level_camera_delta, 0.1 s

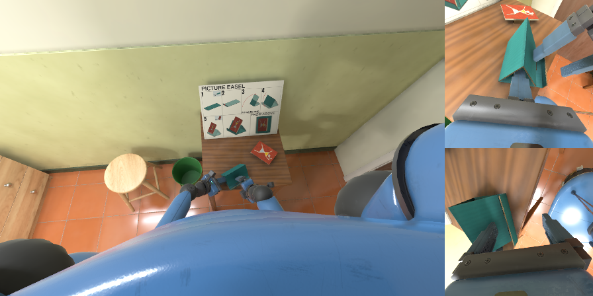R 104 922 242, -22 90 37, 47 43 -78, 94. L 16 921 283, 71 56 43, 51 0 -86, 0. Base. Camera 1701, 0 89 45, 100 0 0

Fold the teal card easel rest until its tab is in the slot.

R500504501499500500500 L500510497498500502500 B500500500
